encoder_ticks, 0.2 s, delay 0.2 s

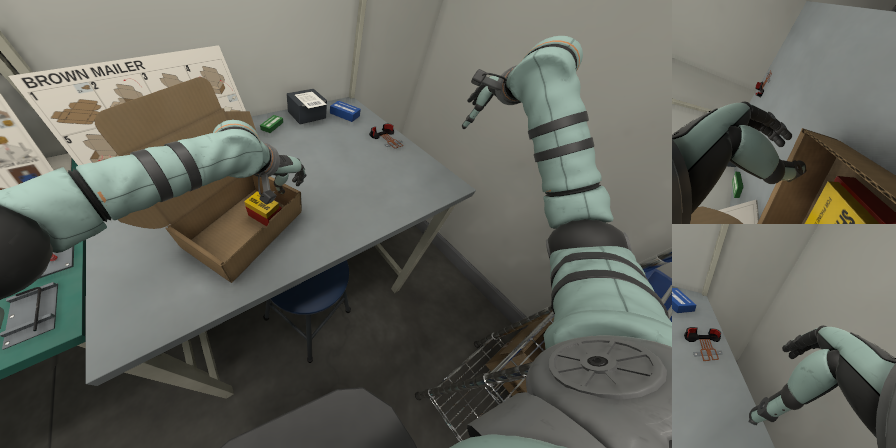R joints 40 65 14 88 65 -97 73, 590 -567 1037, 36 1 -93, 69 -68 26, 79, tips 13 -6 104, 18 85 105, 3 85 105. L joints 97 21 -79 64 90 -46 8, 623 -122 885, 25 1 -97, -37 93 -9, 31, tips 13 -18 104, 18 -61 105, 4 -61 105. Torso joints 183. Base. Head -22 40. Camera 177 -35 1295, 56 -29 -77, -37 -93 7
2506,2792,2210,3053,2785,939,2880,79,13,-6,104,18,85,105,3,85,105,3157,2287,1148,2776,3076,1523,2140,31,13,-18,104,18,-61,105,4,-61,105,183,0,0,2048,1797,2502

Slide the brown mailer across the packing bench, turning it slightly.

2506,2791,2209,3053,2784,940,2880,79,13,-6,104,18,85,106,3,85,105,3180,2384,1140,2958,3054,1474,2255,42,13,-11,104,18,-67,105,4,-67,105,183,0,0,2048,1797,2502
